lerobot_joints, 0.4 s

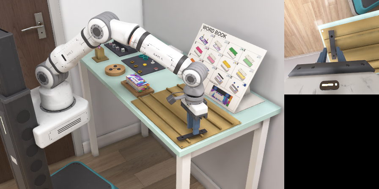R joints 77 46 68 0 66 -52, 215 -650 46, 1 0 -100, 42 91 0, 31. Torso joints 405. Base. Camera -637 -1232 810, 61 60 -51, 68 -73 -4
{"j1.pos": 76.7, "j2.pos": 45.6, "j3.pos": 67.9, "j4.pos": 0.3, "j5.pos": 66.4, "j6.pos": -52.2, "grip.pos": 28, "t1.pos": 405.4, "forward.pos": 0.0, "left.pos": 0.0, "turn_left.pos": 0.0}

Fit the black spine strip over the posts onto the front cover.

{"j1.pos": 76.4, "j2.pos": 46.0, "j3.pos": 68.8, "j4.pos": 0.2, "j5.pos": 65.2, "j6.pos": -52.6, "grip.pos": 25, "t1.pos": 405.4, "forward.pos": 0.0, "left.pos": 0.0, "turn_left.pos": 0.0}
